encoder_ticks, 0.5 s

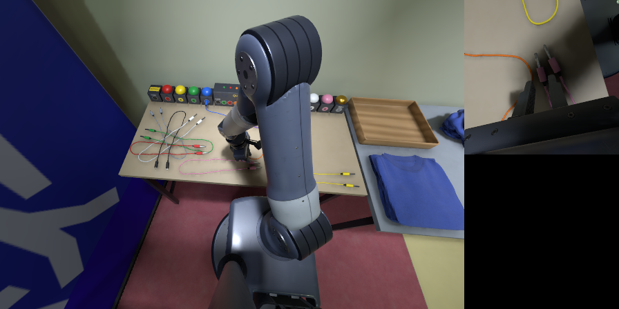R joints -33 41 110 -25 43 147, 356 118 55, 0 -34 -94, -100 5 -2, 24. Torso joints 498. Base. Head 5 62. Camera 5 160 729, 47 4 -88, 9 -100 0
1669,2510,3301,1766,2539,3716,24,498,0,0,2048,2105,2752

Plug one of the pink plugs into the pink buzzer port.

1687,2556,3312,1736,2480,3737,20,498,0,0,2048,2105,2752
